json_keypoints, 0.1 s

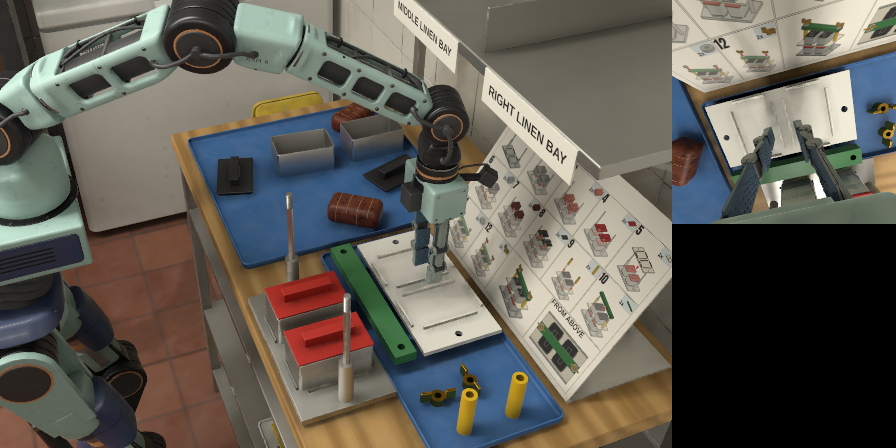R 606 -270 82, 0 0 -100, 1 -100 0, 36. Base. Camera 102 -1122 970, 29 72 -64, 93 -37 0
{"arm": {"points": [606.5, -270.3, 202.1, 605.9, -241.9, 82.1, 606.3, -298.3, 82.1]}, "base": [0.0, 0.0, 0.000]}

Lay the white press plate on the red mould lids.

{"arm": {"points": [607.7, -269.7, 200.9, 608.0, -241.3, 81.0, 608.4, -297.7, 80.9]}, "base": [-0.1, 0.0, 0.000]}
